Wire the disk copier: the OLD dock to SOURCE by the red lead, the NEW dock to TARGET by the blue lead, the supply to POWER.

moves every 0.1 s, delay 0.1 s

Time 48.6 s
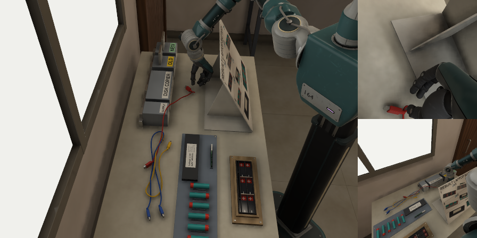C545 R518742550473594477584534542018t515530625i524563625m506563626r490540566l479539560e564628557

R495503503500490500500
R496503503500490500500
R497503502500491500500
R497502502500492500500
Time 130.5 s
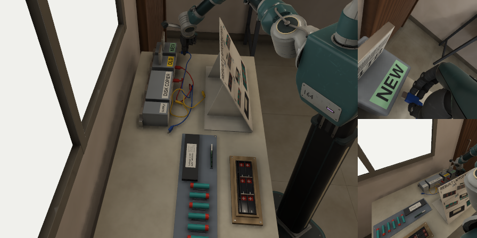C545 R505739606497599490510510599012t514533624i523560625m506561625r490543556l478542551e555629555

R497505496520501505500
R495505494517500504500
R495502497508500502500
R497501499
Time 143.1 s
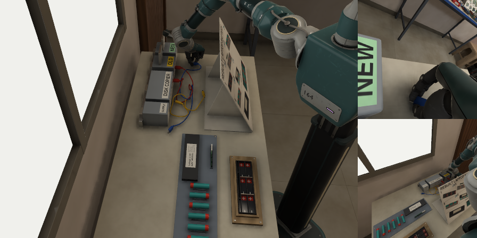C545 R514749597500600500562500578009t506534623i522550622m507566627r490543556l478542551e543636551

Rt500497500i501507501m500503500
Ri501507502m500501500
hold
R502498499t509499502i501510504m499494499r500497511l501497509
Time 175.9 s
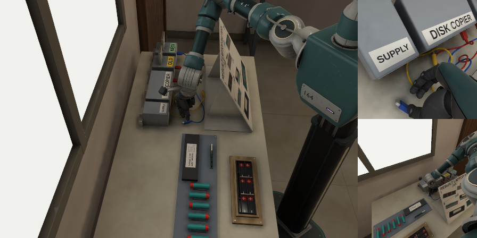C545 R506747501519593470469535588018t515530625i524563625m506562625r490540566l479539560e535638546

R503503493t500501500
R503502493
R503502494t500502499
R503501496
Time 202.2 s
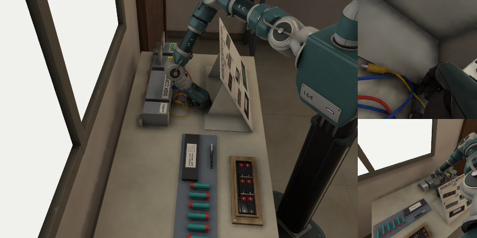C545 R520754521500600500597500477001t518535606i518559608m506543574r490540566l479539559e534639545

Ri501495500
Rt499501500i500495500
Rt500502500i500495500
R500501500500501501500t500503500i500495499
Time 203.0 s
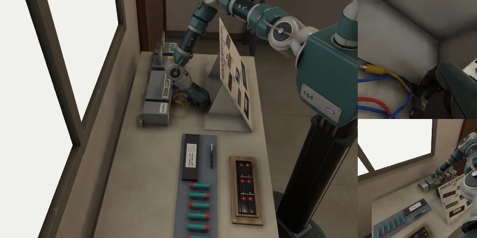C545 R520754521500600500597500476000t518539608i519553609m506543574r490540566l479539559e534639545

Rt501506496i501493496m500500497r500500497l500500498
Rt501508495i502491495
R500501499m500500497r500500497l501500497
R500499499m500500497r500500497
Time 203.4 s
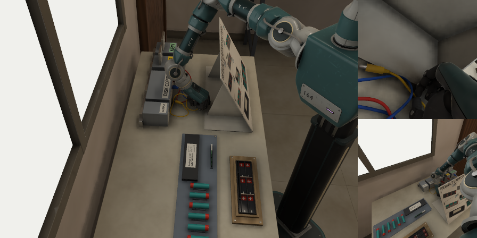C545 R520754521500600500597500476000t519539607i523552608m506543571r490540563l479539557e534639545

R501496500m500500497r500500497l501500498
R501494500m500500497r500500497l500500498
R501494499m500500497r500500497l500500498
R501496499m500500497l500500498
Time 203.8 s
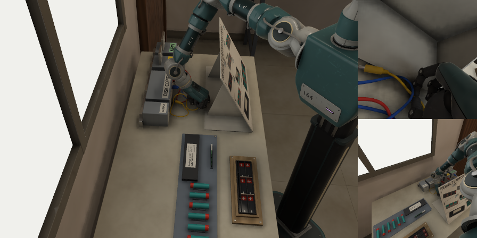C545 R520752521500600500597500476000t519539607i524551608m506543568r490540560l479539554e534638545

Rm500500497r500501498l500501498
Rm500500497l500501498
Rm500501498r500501498
R501499499r499501499l500501499
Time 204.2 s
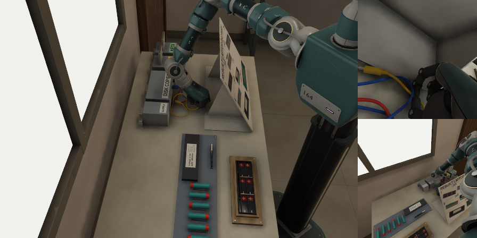C545 R520752521500600500597500476000t519539607i524551608m506544564r491540557l479540552e535637546

R499499495m500501499
R497499491r500502499l500501499
R496500488500499500500
R495500488
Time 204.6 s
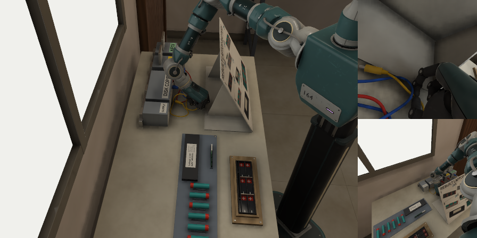C545 R519752519500600500597500476000t519539607i524551608m506545563r490542556l478542551e534638545

R495499487r499501499
R496499489
R499499493
R500500497
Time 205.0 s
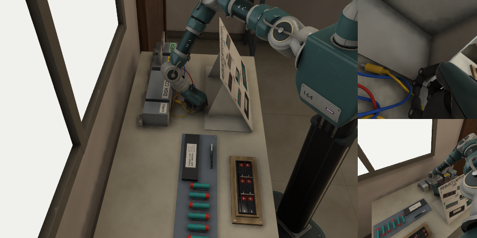C545 R517752515500600500597500477000t519539607i524551608m506545563r490543556l478542551e533640544

hold
hold
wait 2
R501499497
R500500495500499500500
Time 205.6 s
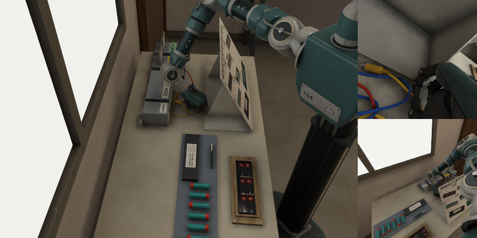C545 R517752514500600500597500477000t519539607i524551608m506545563r490543556l478542551e532640544

R499500493
R499500494501499500500
R499500494501499500500
R499500494500499500500
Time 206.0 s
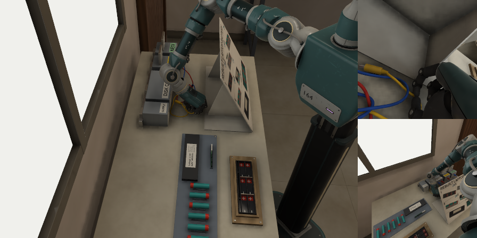C545 R516752512500600501598500478000t519539607i524551608m506545563r490543556l478542551e531642543

R499500493500499500500
R499499493500499500500
R499500493500499500500
R499500494500499500500
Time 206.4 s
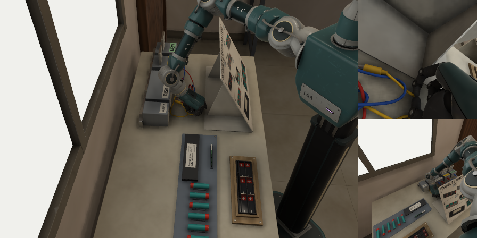C545 R516752510500600500598500479000t519539607i524551608m506545563r490543556l478542551e531642543

R499500494500498500500
R499499494
R499500494
R499500494500499501500
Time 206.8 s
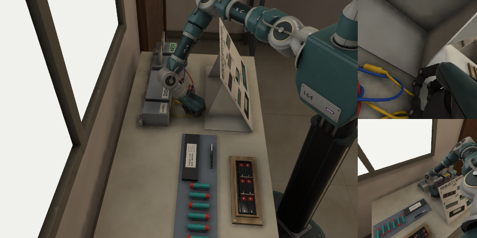C545 R515752507500600500598500481000t519539607i524551608m506545563r490543556l478542551e530644542

R500500493
R501499493
R500499493
R500499494
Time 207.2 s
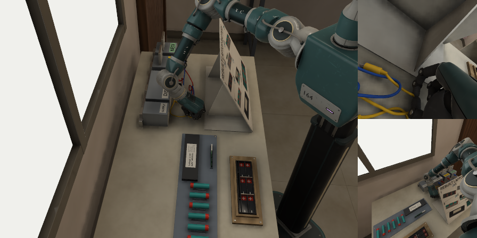C545 R514752505500600500598500482000t519539607i524551608m506545563r490543556l478542551e529645541

R500500493
R501500494500499500500
R501499493
R501499493
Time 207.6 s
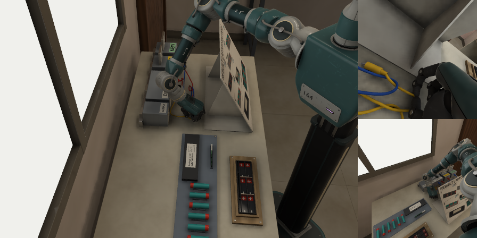C545 R514752502500600500599500483000t519539607i524551608m506545563r490543556l478542551e528646541

R500499493
R500499494
R500499494
R501500493500499500500
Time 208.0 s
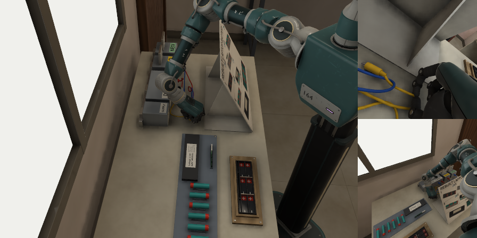C545 R514752500500600500599500483000t519539607i524551608m506545563r490543556l478542551e528647540

R501500493
R501499493
R500499493
R500499493
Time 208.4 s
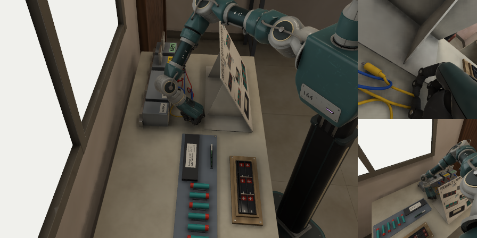C545 R514752497500600500599500484000t519539607i524551608m506545563r490543556l478542551e527648539

R500499493
R500499493500499500500
R500500494
R500500494
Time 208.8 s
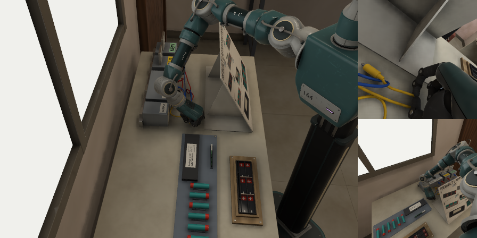C545 R513752495500600500599500485000t519539607i524551608m506545563r490543556l478542551e526649538

R501499493
R501499493
R501499493500499500500
R500500494i497494495
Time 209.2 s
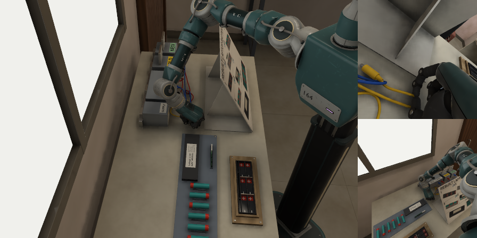C545 R513752493500600500599500485000t519539607i524551608m506545563r490543556l478542551e525649538

hold
hold
R502499500i499492495
hold
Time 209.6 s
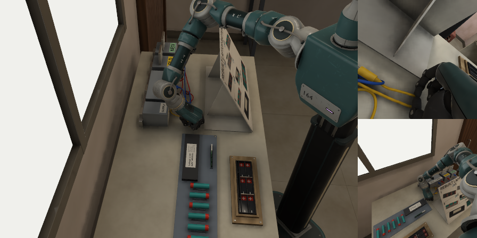C545 R513752491500600500599500486000t518539607i520552608m506545563r490543556l478542551e525650537

R502499501500501500500
R501500504500504500500
R501500508500506500500
R501500509500506501500
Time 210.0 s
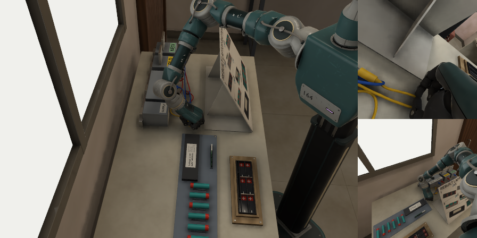C545 R513752492500600500598500482000t517539607i519552608m506545563r490543556l478542551e526649538

R501500508500506501500
R501500507501507500500
R500500507501508500500
R500500506500508500500
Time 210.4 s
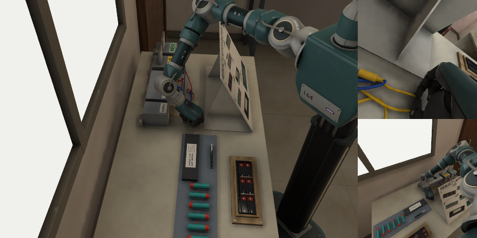C545 R512752496500600500596500473000t517539607i519552608m506545563r490543556l478542551e527647539

R499500506500508500500
R499500506500509500500
R500499505500507500500
hold
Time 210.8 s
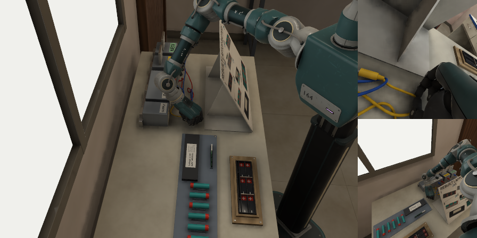C545 R512752498500600500593500463000t517539607i519552608m506545563r490543556l478542551e528646540

hold
hold
hold
hold
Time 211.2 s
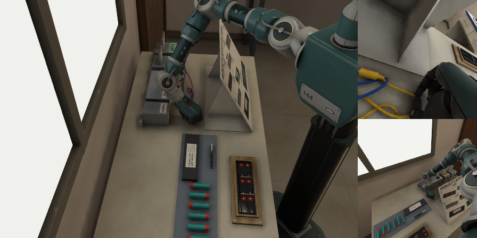C545 R512752499500600500592500460000t517539607i519552608m506545563r490543556l478542551e528646541

Rt501507496i501494496m500500501r500500501l500500501
Rt500501498i500500498m500500502r500498503l501499503
Rt500494500i499508499m500499507r500499505l501498507
Rt500491501i499510500m500497508r500499505l500498505
Rt500491501i499510500m500499508
Rt500496500i499505501r500500502l500500502
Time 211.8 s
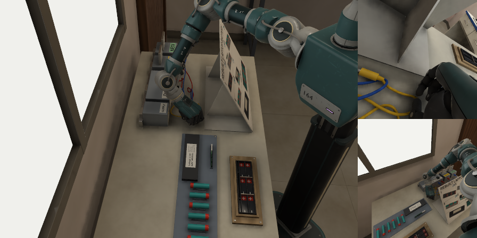C545 R512752499500600500592500460002t517535607i518559607m506543569r490542561l478540556e528646541

Ri500501500r500500502
R501500500m500501502r500500502l501500502
R501496500r500500502
R501488500r500500502
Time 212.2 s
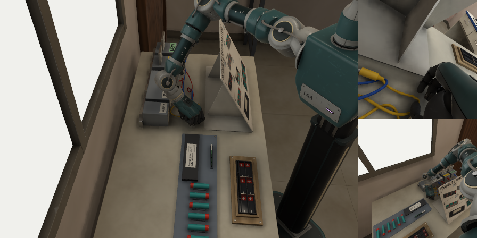C545 R512752499500600500592500460008t517530607i518563608m506544574r490541564l478539559e529645541

R503483504500498500500
R506484512500493500500r500499501l500500501
R510489520500489500500
R512495525500486500500r500499501
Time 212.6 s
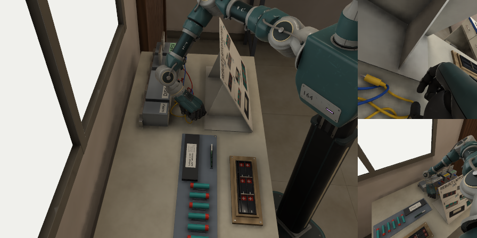C545 R513746503500600500595500468008t517531607i518563608m506544575r490541566l478539560e531641543

R513499528500484500500
R512500526500484500500
R511500523500487500500
R509500517500491500500
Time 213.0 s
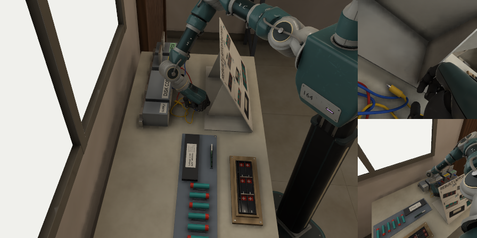C545 R517746513500600500599500487008t517531607i518563608m506544575r490540566l478539560e533638545

R505499510500494500500
R503499504
hold
hold
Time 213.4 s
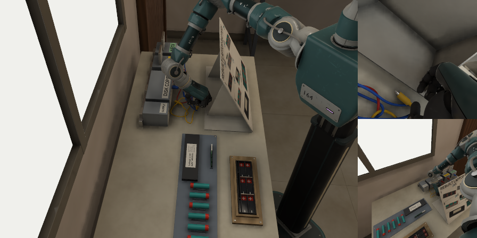C545 R519746517500600500600500494008t517531607i518563608m506544575r490540566l478539560e535636546

hold
R499504499499506500500
R498508499498512501500
R498510499497513501500
R499509499497510501500
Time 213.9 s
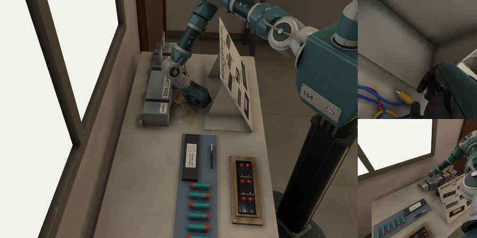C545 R518748517499600498599500484008t517531607i518563608m506544575r490540566l478539560e534637545

R500508499498507501500
R500507499499504500500
R501506499500502500500
R501505499500501500500
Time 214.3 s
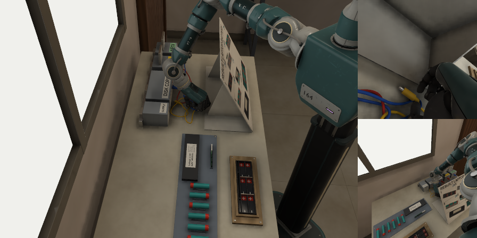C545 R518751516499600496597500476008t517531607i518563608m506544575r490540566l478539560e534638545

hold
hold
hold
hold
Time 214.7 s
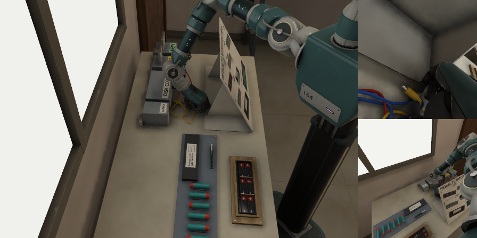C545 R518753516499600495597500475008t517530607i518563608m506544575r490540566l478539560e533639545

hold
R500500499504503499500t500501499
R500500498508505498500t500503500i500497500
R500500497506504498500t500505500i500495500
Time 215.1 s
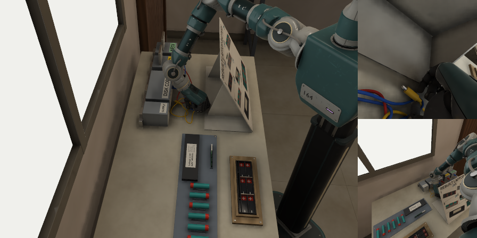C545 R517753516500600499596500472008t517531606i518563608m506544575r490540566l478539560e533640544

Ri500495500
Ri501495500
Ri501495500
Rt500502500i501495500
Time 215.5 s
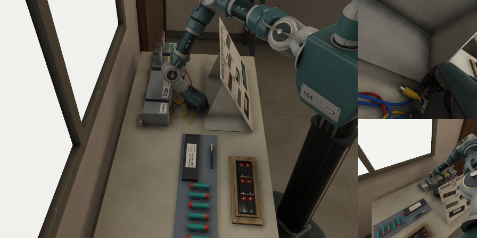C545 R517753516501600503595500470001t518535607i518558608m506544575r490540566l478539560e532640544

Rt500503500i500495500
Rt500499499i500499499
Rt500502498i500496498m500500499r500500499l501500499
Rt500505497i501494497m500500497r500500497l501500497
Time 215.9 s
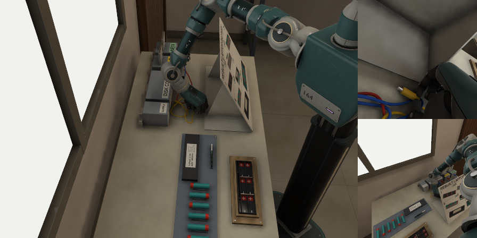C545 R517753516501600503595500470000t517536607i519554609m506544575r490540566l478539560e532640544

Rt501507497i502493496
R501498500i501494496m500500497r500500497l501500497
R501495500t501507497i501494496m500500497r500500497l501500497
R500491500m500500497
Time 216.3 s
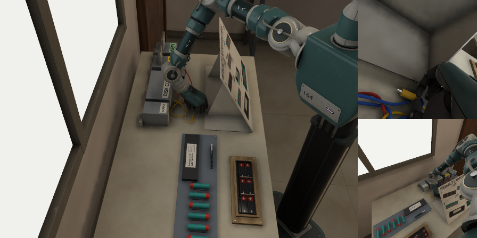C545 R517753516501600503595500470000t517536606i520552607m506544571r490540563l479539557e532640544

R499487500i501494497m500500497r500500497l500500498
R498485500m500500497r500501497l500500498
R498485499t501505498i501495498m500500497l500500498
R498491499
